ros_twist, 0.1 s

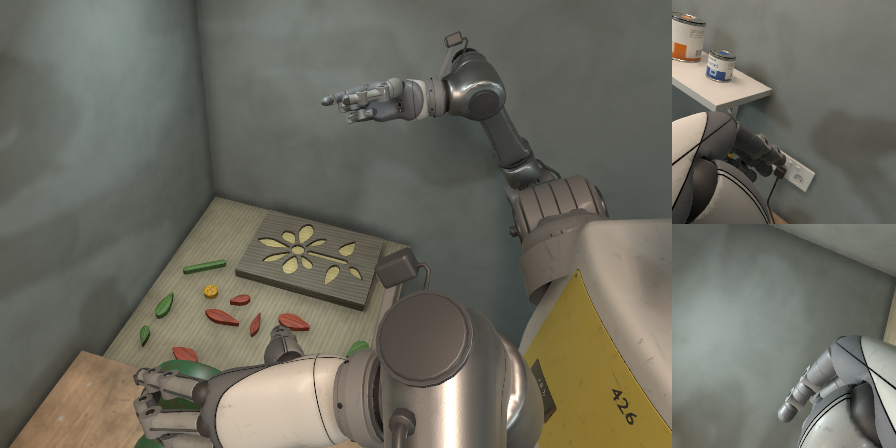R 337 -496 609, 89 43 13, 43 -73 -53, 25, tips 14 22 134, 16 79 136, 7 47 80, -11 44 71. L 512 -24 629, 34 -72 -60, -91 -42 0, 104, tips 9 10 133, 25 -112 135, 6 -113 135, -11 -113 131. Camera 475 233 1039, -15 -71 -69, -99 13 9

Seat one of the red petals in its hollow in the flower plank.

right_twist: {linear: {x: 0.066, y: -0.012, z: 0.039}, angular: {x: 2.37, y: -0.52, z: 0.33}}
right_gripper: {position: 0.025}
right_thumb: {thumb_x: 0.000, thumb_y: 0.000, thumb_z: 0.000}
right_index: {index_x: 0.000, index_y: 0.000, index_z: 0.000}
right_middle: {middle_x: 0.000, middle_y: 0.000, middle_z: 0.000}
right_ring: {ring_x: 0.000, ring_y: 0.000, ring_z: 0.000}
left_twist: {linear: {x: 0.000, y: 0.000, z: 0.000}, angular: {x: 0.00, y: 0.00, z: 0.00}}
left_gripper: {position: 0.104}
left_thumb: {thumb_x: 0.000, thumb_y: 0.000, thumb_z: 0.000}
left_index: {index_x: 0.000, index_y: 0.000, index_z: 0.000}
left_middle: {middle_x: 0.000, middle_y: 0.000, middle_z: 0.000}
left_ring: {ring_x: 0.000, ring_y: 0.000, ring_z: 0.000}
